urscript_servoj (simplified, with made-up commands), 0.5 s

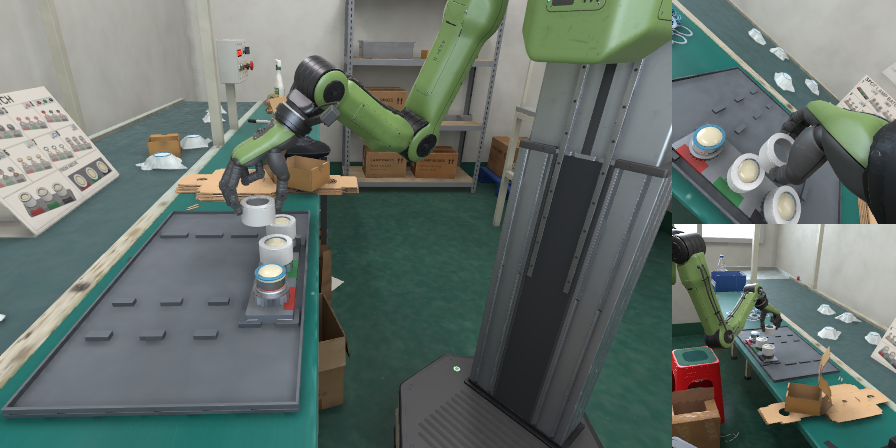R joints 6 17 116 -86 27, 496 -272 898, 3 -2 -100, 92 -40 4, 49, tips 15 15 124, 25 79 125, 6 79 125, -10 42 56. Torso joints 747. Base. Camera 768 290 1150, -56 -71 -43, -79 61 1
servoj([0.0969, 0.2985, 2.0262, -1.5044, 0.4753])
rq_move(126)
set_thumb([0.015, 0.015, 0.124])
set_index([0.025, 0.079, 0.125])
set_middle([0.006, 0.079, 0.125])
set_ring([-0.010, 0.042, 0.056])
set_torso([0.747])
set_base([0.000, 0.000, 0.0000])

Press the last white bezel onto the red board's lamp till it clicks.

servoj([0.1707, 0.0617, 1.9183, -1.4088, 0.0919])
rq_move(165)
set_thumb([0.018, 0.051, 0.114])
set_index([0.022, 0.060, 0.122])
set_middle([0.006, 0.060, 0.120])
set_ring([-0.010, 0.043, 0.056])
set_base([0.000, 0.000, 0.0005])
